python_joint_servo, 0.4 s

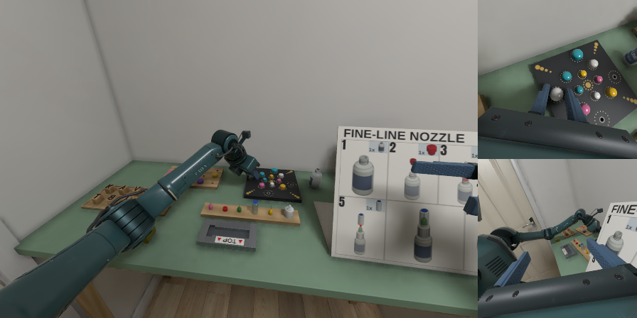R joints 31 37 17 111 -57 90 -25, 388 -229 1062, 12 99 -7, 99 -12 -12, 110. L joints 67 15 -45 64 -129 73 -1, 688 84 853, 51 -34 -79, -55 -83 0, 31. Torso joints 255. Base. Camera 119 18 1212, 87 18 -46, 20 -98 0
right.servo_j([0.537, 0.652, 0.300, 1.939, -0.999, 1.568, -0.443])
right.gripper.move(0.110)
left.servo_j([1.166, 0.259, -0.788, 1.120, -2.250, 1.276, -0.014])
left.gripper.move(0.031)
torso.move(0.255)
base.move(0.000, 0.000, 0.000)

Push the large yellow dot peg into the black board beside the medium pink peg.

left.servo_j([1.183, 0.316, -0.759, 1.164, -2.209, 1.307, -0.036])
